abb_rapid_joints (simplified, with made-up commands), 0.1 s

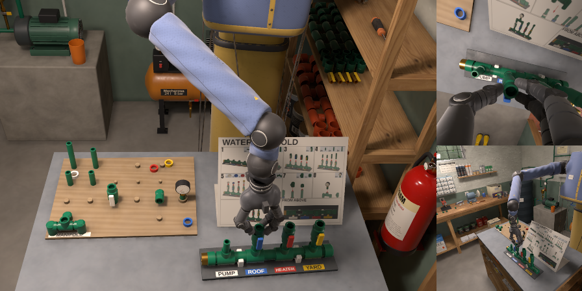R joints 89 8 -113 68 -65 10 41, 885 53 994, -1 7 -100, -36 93 7, 20, tips 0 -21 176, 15 20 177, -15 21 178. Torso joints 919. Base. Camera 1747 -44 2092, -73 -3 -68, -8 100 5
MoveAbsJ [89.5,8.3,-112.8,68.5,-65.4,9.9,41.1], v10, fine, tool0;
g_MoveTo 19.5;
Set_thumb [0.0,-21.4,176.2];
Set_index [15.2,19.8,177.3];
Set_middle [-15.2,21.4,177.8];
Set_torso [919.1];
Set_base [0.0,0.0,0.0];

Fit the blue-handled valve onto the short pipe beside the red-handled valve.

MoveAbsJ [89.4,8.3,-112.8,68.5,-65.3,9.7,41.1], v20, fine, tool0;
g_MoveTo 4.9;
Set_thumb [0.0,-16.9,174.7];
Set_index [15.2,16.1,176.3];
Set_middle [-15.2,17.1,176.3];
